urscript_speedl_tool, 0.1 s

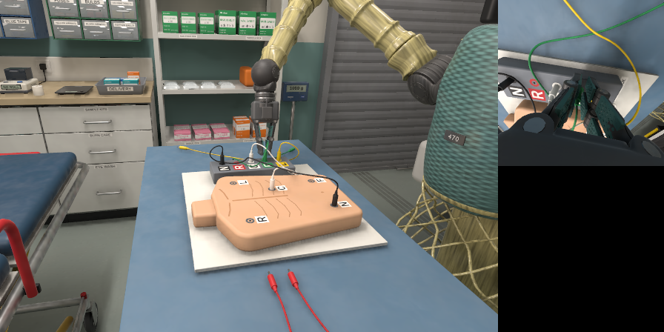R 60 354 946, 3 96 -27, 100 0 10, 11. Base. Camera 435, 1 40 92, 100 -3 0

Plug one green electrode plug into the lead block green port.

speedl(in_tool([0.002, -0.005, -0.007, 0.02, 0.02, 0.00]), a=5)
rq_move(192)
set_base([0.000, 0.000, 0.00])
